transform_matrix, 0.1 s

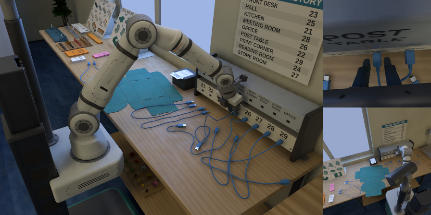R 664 -209 73, 41 0 -91, 1 -100 0, 25. Base. Camera -147 -878 745, 45 71 -55, 84 -54 0
matrix: 0.911 0.010 0.413 0.664 0.011 -1.000 0.000 -0.209 0.413 0.004 -0.911 0.073; gripper: 0.025
base: 0.000 0.000 0.000

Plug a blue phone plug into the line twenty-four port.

matrix: 0.911 0.010 0.411 0.663 0.011 -1.000 0.001 -0.208 0.411 0.004 -0.911 0.074
